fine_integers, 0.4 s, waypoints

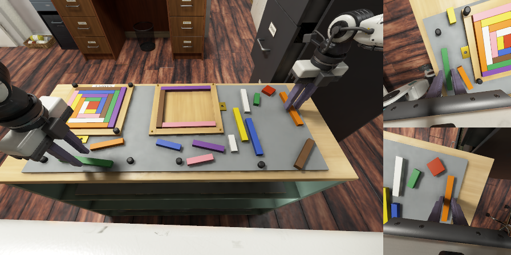R 553 -344 31, 0 0 -100, 11 -99 0, 26. L 326 314 49, 0 0 -100, 100 -9 0, 27. Base. Head 2 55. Camera 142 2 462, 58 2 -82, 3 -100 0
55298,-34386,3093,31345,1767,-13,2594,32616,31401,4916,23175,21152,-43,2652,0,0,0,295,9576

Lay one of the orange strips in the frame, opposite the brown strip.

55280,-34375,3104,31346,1769,-10,0,32631,31418,4913,23173,21152,-42,2652,-1,2,-1,301,9575
